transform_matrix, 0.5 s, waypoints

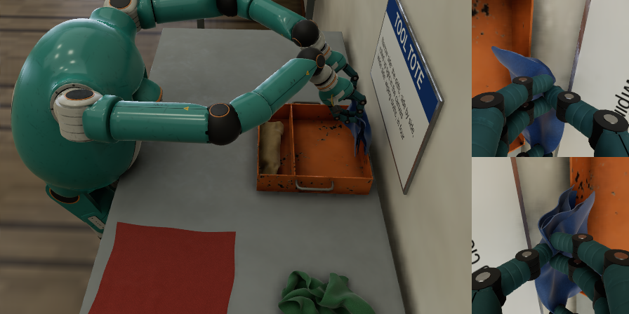R 743 -42 189, 63 7 -77, -78 4 -63, 0, tips 0 -7 145, 12 8 145, -12 6 147. L 741 57 191, 64 -7 -77, 77 6 64, 0, tips 0 3 146, 12 -6 147, -12 -5 147. Base. Camera 445 -1039 1022, -3 70 -71, 100 3 0
right matrix: 0.014 -0.775 0.632 0.743 -0.996 0.043 0.075 -0.042 -0.085 -0.630 -0.772 0.189; gripper: 0.000; thumb: 0.000 -0.007 0.145; index: 0.012 0.008 0.145; middle: -0.012 0.006 0.147
left matrix: -0.002 0.769 0.639 0.741 0.996 0.059 -0.069 0.057 -0.091 0.636 -0.766 0.191; gripper: 0.000; thumb: 0.000 0.003 0.146; index: 0.012 -0.006 0.147; middle: -0.012 -0.005 0.147
base: 0.000 0.000 0.000

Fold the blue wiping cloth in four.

right matrix: 0.011 -0.850 0.527 0.725 -0.996 0.035 0.077 -0.042 -0.084 -0.526 -0.846 0.185; thumb: 0.000 0.022 0.126; index: 0.012 -0.011 0.135; middle: -0.012 -0.019 0.133
left matrix: -0.007 0.845 0.535 0.724 0.995 0.057 -0.076 0.057 -0.095 0.532 -0.841 0.186; gripper: 0.001; thumb: 0.000 -0.028 0.124; index: 0.012 0.020 0.133; middle: -0.012 0.020 0.133
